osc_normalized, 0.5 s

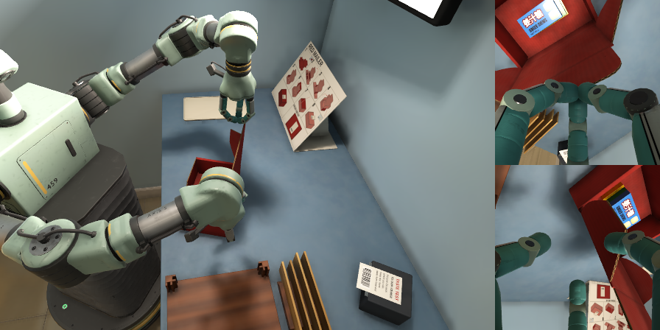R 583 35 227, -12 39 -91, -56 73 39, 56, tips 0 -36 147, 31 18 146, -31 18 147. L 519 267 341, 1 4 -100, -21 98 3, 0, tips 0 8 144, 7 -3 143, -6 -3 143. Base. Camera 750 -346 870, -20 64 -74, 93 36 5

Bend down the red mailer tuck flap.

[0.000, -0.006, -0.001, 0.000, 0.000, 0.000, 0.21, 0.000, 0.000, 0.000, 0.000, 0.000, 0.000, 0.000, 0.000, 0.000, 0.097, -0.114, 0.004, 0.114, 0.044, -0.001, 0.83, 0.000, 0.026, 0.013, 0.034, -0.021, 0.019, -0.033, -0.021, 0.019, 0.000, 0.000, 0.000]
